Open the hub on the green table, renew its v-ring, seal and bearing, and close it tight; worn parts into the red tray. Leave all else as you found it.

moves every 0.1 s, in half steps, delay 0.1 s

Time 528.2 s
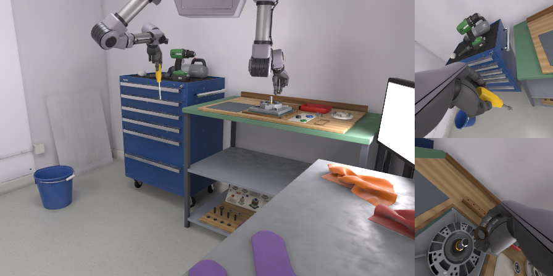C517 R604568711500600500549500587030t515525624i523570625m505569625r488544555l472540551e560525613 L434538716500600500497500400020t514472624i522437625m505437625r488457556l472460550e392497620

R598508536500506500500t505536486i498481494m500483493
R600508536500508500500t505539483i498479493m500481492
R602506536500508498500
R600508534500506498500
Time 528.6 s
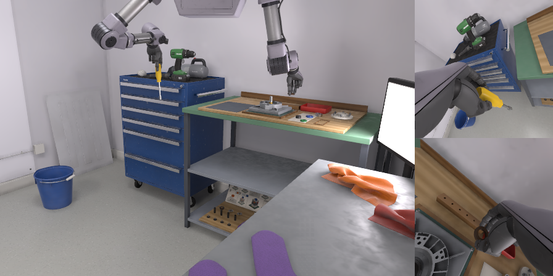C517 R625570719499600499553501585029t515525624i523570625m505568625r488544555l472540551e581523621 L434538716500600500497500400020t514472624i522437625m505437625r488457556l472460550e392497620

R598508536502506500500
R596512536502506500500
R584532531500506498500 Lt507462483m500515493
R567556524500506498500
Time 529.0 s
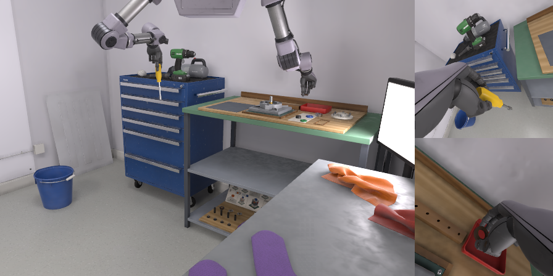C517 R647572726499600500557501582029t515525624i523570625m505568625r488544555l472540551e595518632 L434538716500600500497500400020t514472624i522437625m505437625r488457556l472460550e392497620

R535582514
R510594505
R496574500
R494538500
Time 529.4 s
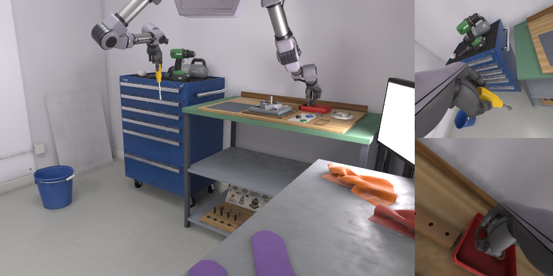C517 R654589728499600499559501581029t515525624i523570625m505568625r488544555l472540551e597513645 L434538716500600500497500400020t514472624i522437625m505437625r488457556l472460550e392497620

R496516500
hold
hold
hold
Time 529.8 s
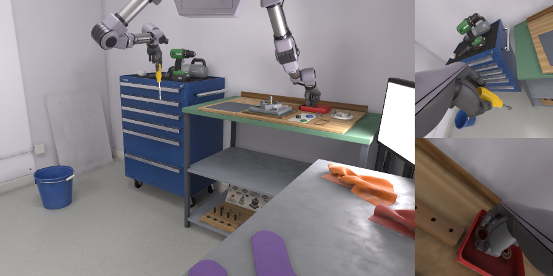C517 R653592728500600500558500581029t515525624i523570625m505568625r488544555l472540551e595513648 L434538716500600500497500400020t514472624i522437625m505437625r488457556l472460550e392497620

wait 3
R500502500
hold
hold
Rt503530489i499484495m500485494
Rt501511498i500494499m500495499
Rt500499500i500501500m500501500
hold
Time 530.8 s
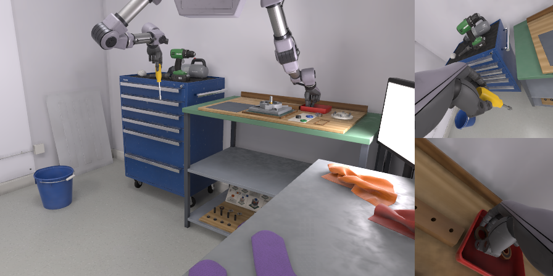C517 R653592729500600500558500581030t515525624i523570625m505569625r488544555l472540551e595513648 L434538716500600500497500400020t514472624i522437625m505437625r488457556l472460550e392497620

Ri500501500
Rt500500499i500501500m500501500
Rt500498500i500503500m500502500
Rt500493500i501507500m500507500r500499503l500499502
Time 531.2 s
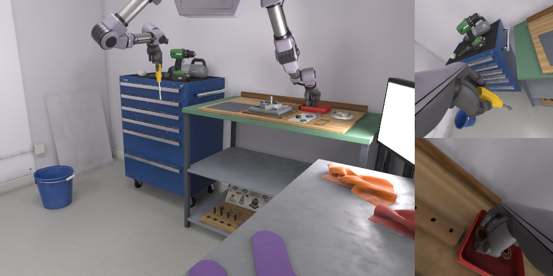C517 R653592729500600500558500581034t515523624i523572625m505571625r488544555l472540551e595513648 L434538716500600500497500400020t514472624i522437625m505437625r488457556l472460550e392497620

Rt500492500i501509500m500509500r500499505l501498505
Ri501509500m500508500r500499505l501498506
R498502500t500498500m500505500r500499505l500499505
Rt500502500r500499505l500499504
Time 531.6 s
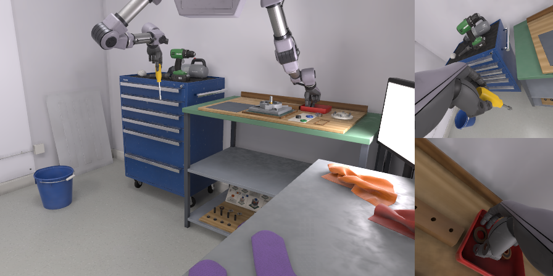C517 R653592728500600500558500581049t515515624i523580625m505578625r488542560l473538555e595513648 L434538716500600500497500400020t514472624i522437625m505437625r488457556l472460550e392497620

Ri500501500r500498505
Ri500496500m500497500
Ri500495500
R500498500
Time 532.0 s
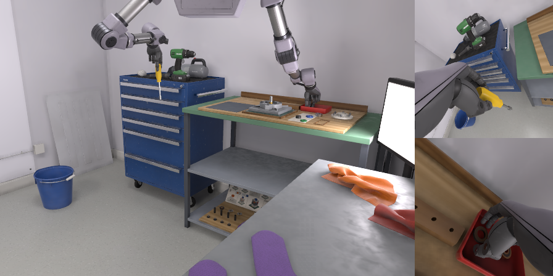C517 R653592728500600500558500581050t515516624i524582625m505580625r489540566l473537559e595513648 L434538716500600500497500400020t514472624i522437625m505437625r488457556l472460550e392497620

R500474500t501509499i500496500m500497500r500500499
R500446500t502523496i499490499m500491498r500500497l500500498
R500432500t503531491i499486497m500486496
R500436500t499491501i500502500m500503501r500500501l500500501 Lt508462484
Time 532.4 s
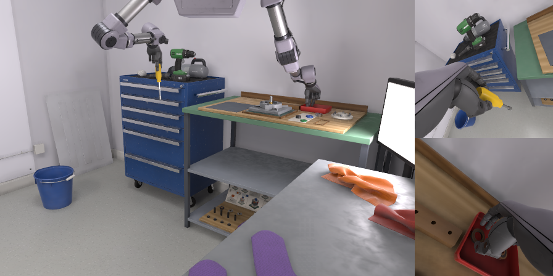C517 R653587728500600500558500581032t516526623i523574625m505574624r489540565l473537559e596514644 L434538716500600500497500400020t514472624i522437625m505437625r488457556l472460550e392497620

R500460500
R500486502i501508502
hold
Lt504462483m500514494
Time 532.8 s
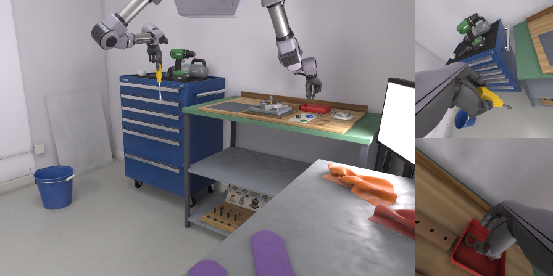C517 R653578728500600500558500581041t515520624i523576625m505576625r489540566l473537560e597514640 L434538716500600500497500400020t517473624i522437625m505438625r488457556l472460550e392497620

hold
hold
R502500500
hold
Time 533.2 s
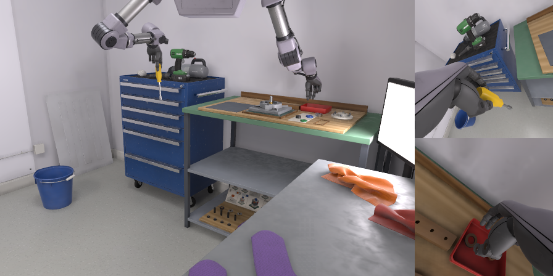C517 R653578728500600500558500581044t515517624i523576625m505576625r489540566l473537560e597514640 L434538716500600500497500400020t516473624i522437625m505438625r488457556l472460550e392497620

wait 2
Rt500499501i500502501m500499500
Rt501493502i501509502m500491497
Rt501483501i502518501m500475479
Rt500476499i502523499m500469459
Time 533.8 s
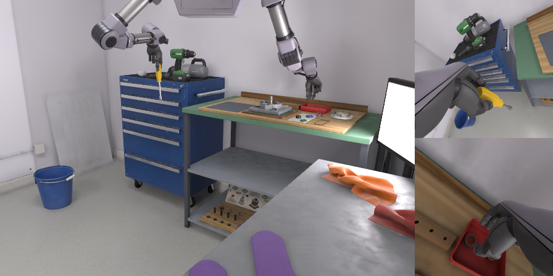C517 R653578728500600500558500581047t515515625i523580627m505574624r489540566l473537560e598514641 L434538716500600500497500400020t516473624i522437625m505438625r488457556l472460550e392497620

Rt500479497i502519497m500480461
Rm500493476
Ri500503499m500500489
Rm500500495
